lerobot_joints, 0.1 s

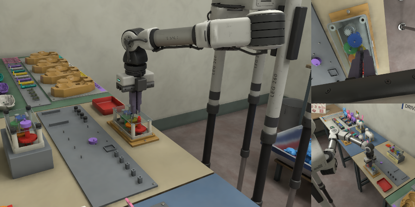R joints -65 102 94 129 83 79 27, 611 0 72, -1 -1 -100, -100 0 1, 5. Torso joints 611. Base. Camera 1036 792 457, -50 -78 -38, -85 53 3
{"j1.pos": -64.6, "j2.pos": 101.6, "j3.pos": 93.8, "j4.pos": 129.3, "j5.pos": 82.8, "j6.pos": 79.5, "j7.pos": 26.7, "grip.pos": 4, "t1.pos": 610.8, "forward.pos": 0.0, "left.pos": 0.0, "turn_left.pos": 0.0}

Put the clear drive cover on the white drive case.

{"j1.pos": -64.9, "j2.pos": 101.4, "j3.pos": 93.9, "j4.pos": 129.2, "j5.pos": 82.8, "j6.pos": 79.2, "j7.pos": 27.0, "grip.pos": 13, "t1.pos": 610.7, "forward.pos": 0.0, "left.pos": 0.0, "turn_left.pos": 0.0}
